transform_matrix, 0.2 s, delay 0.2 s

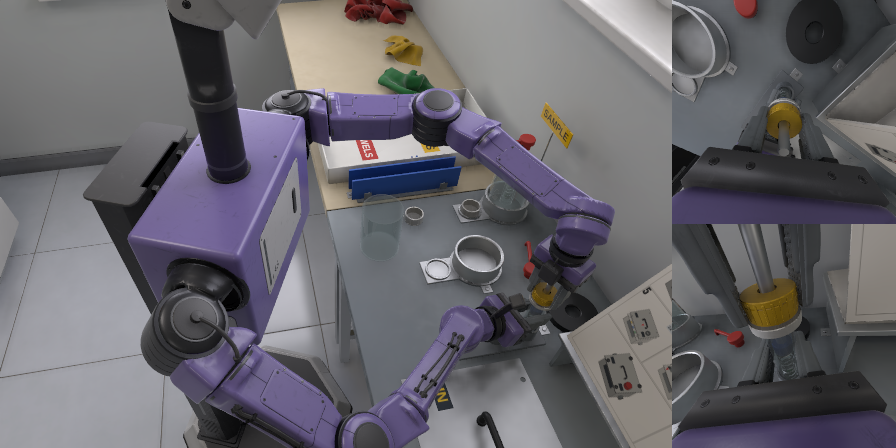R 629 105 85, 77 56 -29, 59 -81 0, 31. L 626 103 156, 0 0 -100, 78 -63 0, 44. Base. Camera 346 -527 962, -15 66 -74, 97 23 0
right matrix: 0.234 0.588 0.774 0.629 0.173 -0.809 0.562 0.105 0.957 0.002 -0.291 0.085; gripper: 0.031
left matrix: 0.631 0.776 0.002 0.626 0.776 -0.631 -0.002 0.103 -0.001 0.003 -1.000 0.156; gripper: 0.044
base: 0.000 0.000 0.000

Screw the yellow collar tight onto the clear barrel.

right matrix: 0.234 0.588 0.774 0.629 0.174 -0.809 0.562 0.105 0.956 0.003 -0.292 0.085; gripper: 0.026
left matrix: 0.997 0.076 -0.001 0.626 0.076 -0.997 -0.003 0.103 -0.001 0.003 -1.000 0.156; gripper: 0.039
